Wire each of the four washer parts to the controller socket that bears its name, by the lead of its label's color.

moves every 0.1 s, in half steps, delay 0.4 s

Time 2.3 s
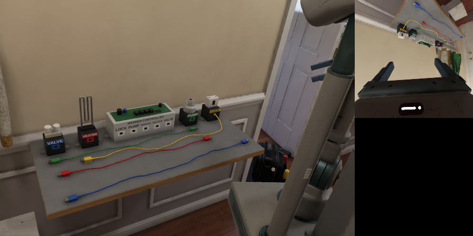C530 R642598532419551531468506406110e635546449

hold
B500500502
B500500508
B500500517
B500500527
B500500535
R498500499 B500500543
B500500550
R497500501 B500500556
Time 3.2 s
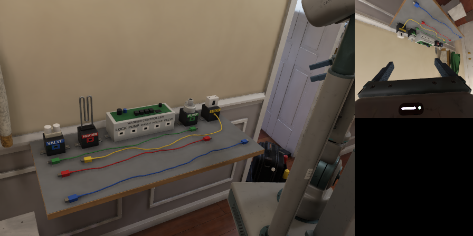C530 R640598533419551529470506405110e634546449

B500500562
B500500568
B500500573
B500500578
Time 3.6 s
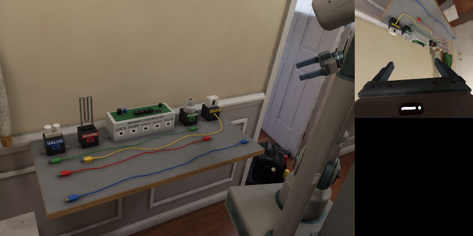C530 R624598533416551518483506402110e629546450

B500500582
B500500585
B500500586
B500500587
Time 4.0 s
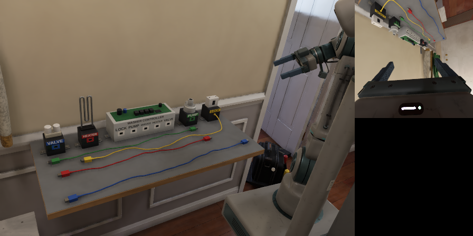C530 R601598531414551501503506400110e623546450

B500500588
B500500588
R499500497 B500500586
B500500583
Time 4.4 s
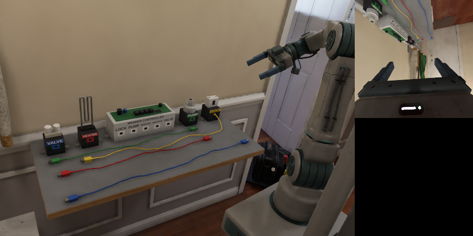C530 R575598522416551480527506404110e616546449

R500500500 B500500580
B500500576
B500500571
B500500565
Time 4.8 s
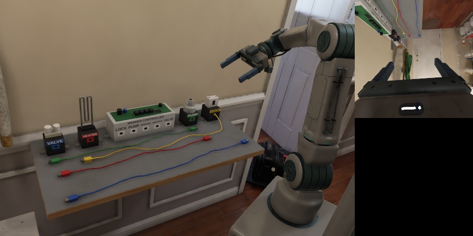C530 R551598506424551460550506413110e609546445

B500500559
B500500553
R502500501 B500500545
B500500537
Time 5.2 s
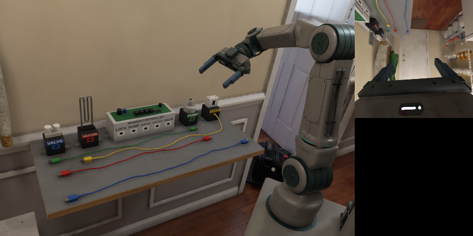C530 R535599489434551444567506426110e604546442

B500500529
B500500521
R499498502 B500500512
R501498503 B502500504
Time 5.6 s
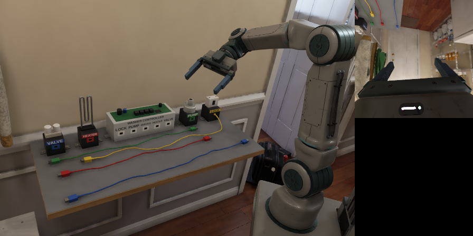C530 R526599475443551435577506437110e601546439

R501500503 B511500500
B525500499
B541500500
B552500500
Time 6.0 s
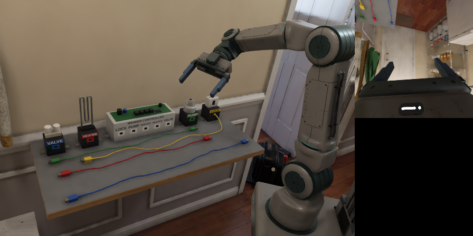C530 R523598470447551432581506441110e600546438

B558500500
B558500500
B553500500
B542500500
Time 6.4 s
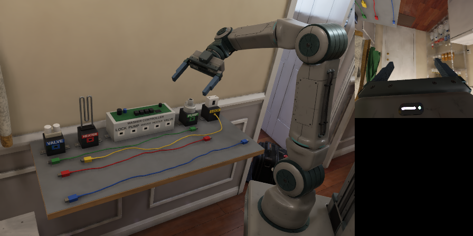C530 R512598472446551432580506441110e586546441

B528500500
hold
hold
hold
